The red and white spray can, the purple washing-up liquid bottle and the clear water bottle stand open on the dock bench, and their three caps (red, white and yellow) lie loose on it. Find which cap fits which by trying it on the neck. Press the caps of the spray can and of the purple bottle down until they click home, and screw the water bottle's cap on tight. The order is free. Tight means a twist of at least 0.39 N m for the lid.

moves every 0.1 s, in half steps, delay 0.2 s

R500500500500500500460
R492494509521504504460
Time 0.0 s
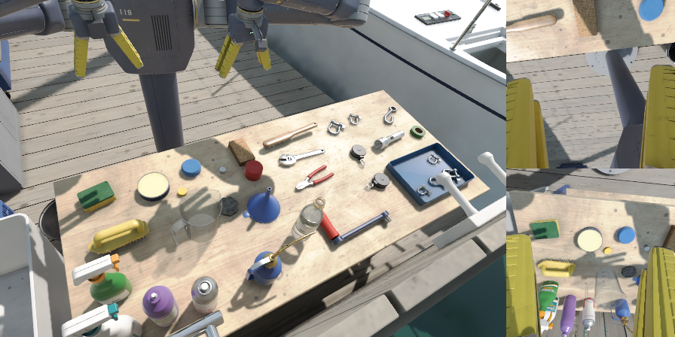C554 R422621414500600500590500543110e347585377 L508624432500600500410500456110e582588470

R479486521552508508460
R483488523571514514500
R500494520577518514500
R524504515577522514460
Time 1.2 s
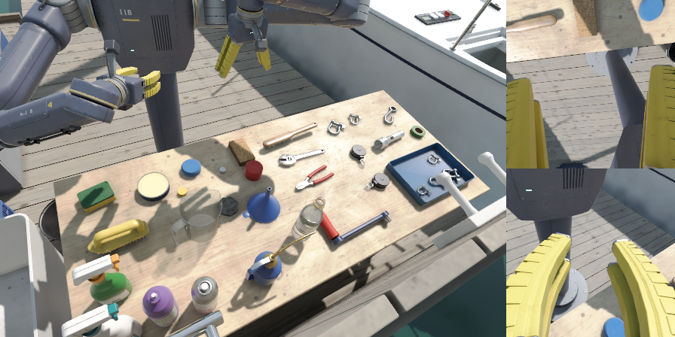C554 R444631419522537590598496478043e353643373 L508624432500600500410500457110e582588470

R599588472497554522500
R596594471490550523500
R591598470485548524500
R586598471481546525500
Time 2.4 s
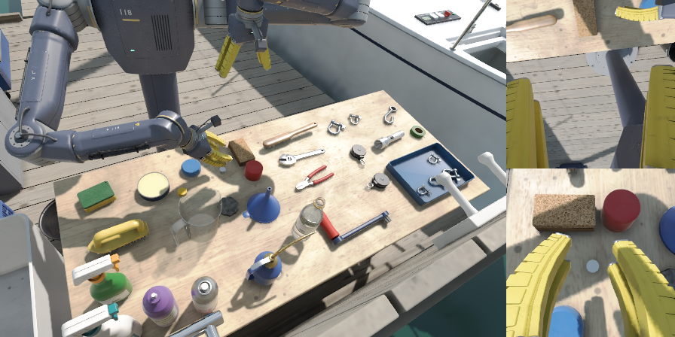C554 R500690404564572525535502406043e377658377 L508624432500600500410500456110e582588470

hold
R500504500498502501500
R502532499
R502560499
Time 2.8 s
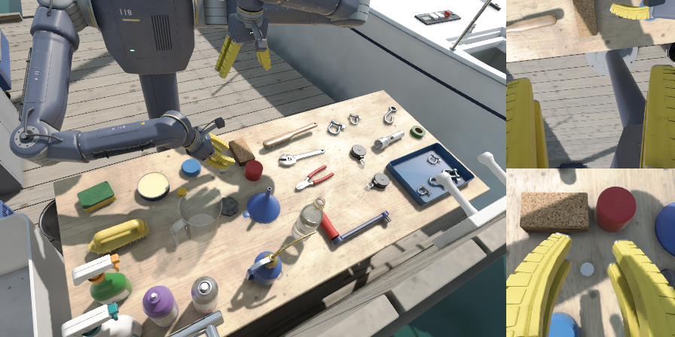C554 R500691404564573523534500406043e378658377 L508624432500600500410500456110e582588470

R502562499
R500548500
R500536500
R500526500
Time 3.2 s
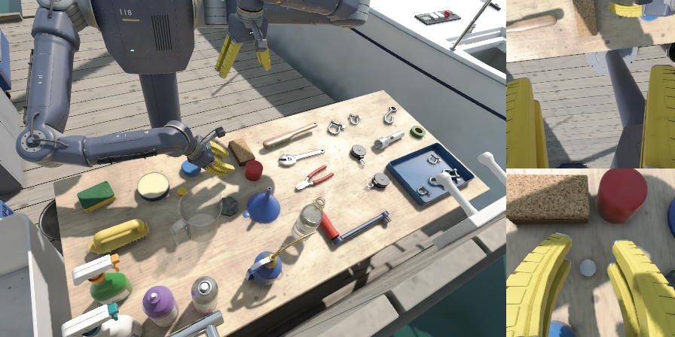C554 R501702403564573523533500406043e377664379 L508624432500600500410500456110e582588470

R500512500
R500504500
hold
R500500500500500500460
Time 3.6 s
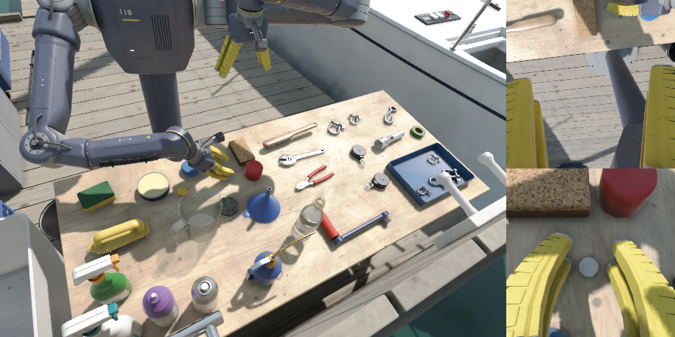C554 R501706403564573523533500406043e377667381 L508624432500600500410500456110e582588470

R500500500500500500460
R500500500500500500460
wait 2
R500500500500500500461
hold
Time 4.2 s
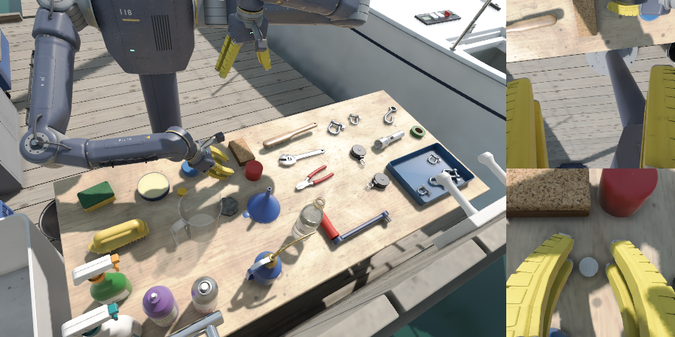C554 R501706403564573523533500406028e377667381 L508624432500600500410500456110e582588470

hold
hold
R500502500
hold
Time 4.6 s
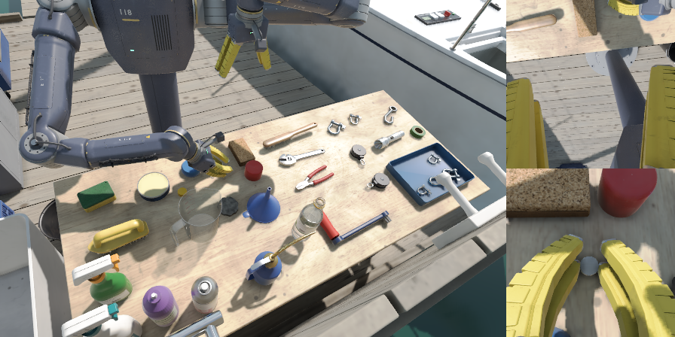C554 R501706403564573523533500406018e377667381 L508624432500600500410500456110e582588470

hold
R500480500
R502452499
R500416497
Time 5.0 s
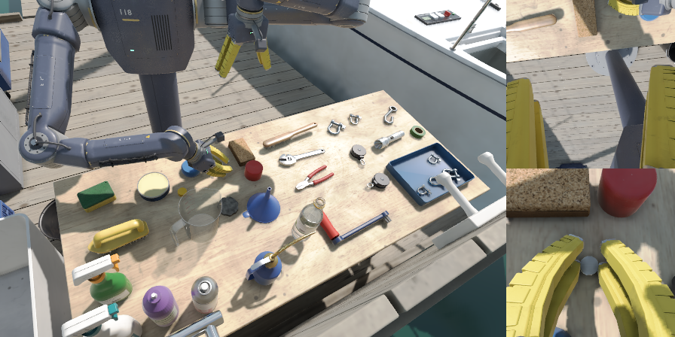C554 R500706403564573523533500406017e377667381 L508624432500600500410500456110e582588470

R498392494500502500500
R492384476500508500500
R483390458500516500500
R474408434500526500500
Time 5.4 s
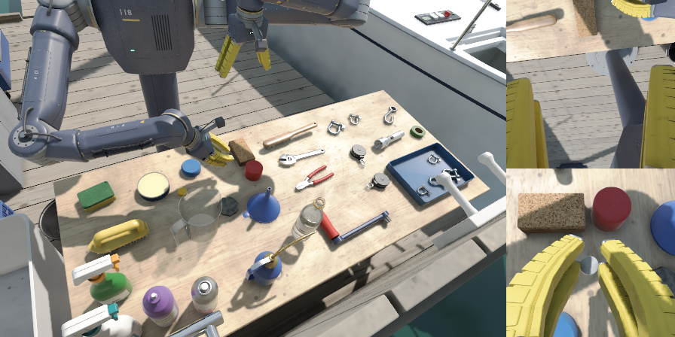C554 R500686402565573521532500405017e378657377 L508624432500600500410500456110e582588470

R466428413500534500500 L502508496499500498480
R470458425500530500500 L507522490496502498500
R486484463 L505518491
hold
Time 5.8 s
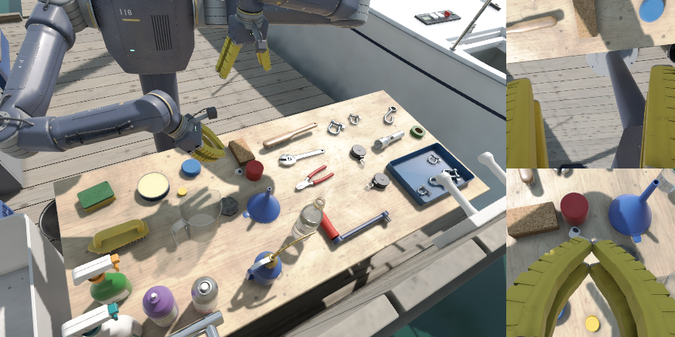C554 R493667385568573506509500400000e370642372 L509626431501600499410500457110e583589470

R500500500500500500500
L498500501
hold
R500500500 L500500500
